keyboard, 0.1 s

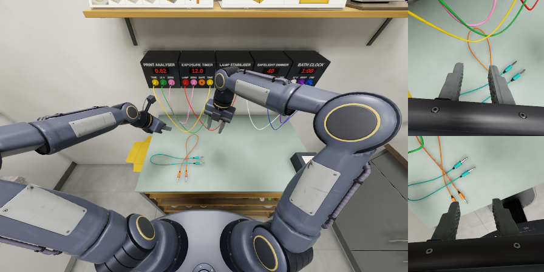R 48 438 413, -14 99 -4, 90 11 -41, 43. L -183 476 459, 37 78 50, 80 0 -60, 33. Base. Head 0 50. Camera 739, 0 77 64, 100 0 0

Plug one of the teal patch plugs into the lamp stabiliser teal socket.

R> d2 f12 s9 k3 e2 j1 L> d8 f15 s7 e4
